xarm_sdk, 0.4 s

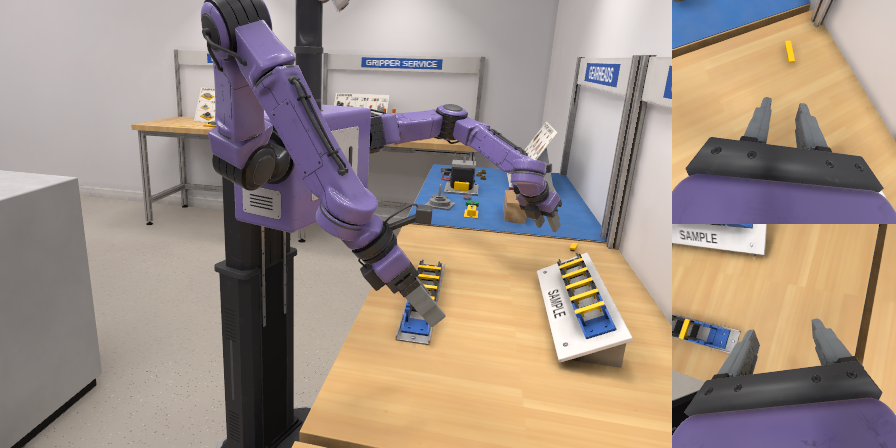R 488 -292 160, 49 42 -76, 64 -77 0, 75. L 531 463 112, 20 63 -75, 95 -32 -1, 36. Base. Camera 775 -1033 537, -50 81 -30, 85 53 2
right.set_servo_cartesian([488.3, -291.6, 160.5, -179.8, -40.1, 39.7])
right.set_gripper_position(677)
left.set_servo_cartesian([530.8, 462.8, 112.1, -179.2, -41.1, 70.9])
left.set_gripper_position(324)
base.move(0.0, 0.0, 0.0)

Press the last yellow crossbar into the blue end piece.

right.set_servo_cartesian([488.5, -291.9, 160.4, -179.8, -40.1, 39.7])
left.set_servo_cartesian([566.9, 571.0, 99.0, -179.8, -41.8, 83.7])
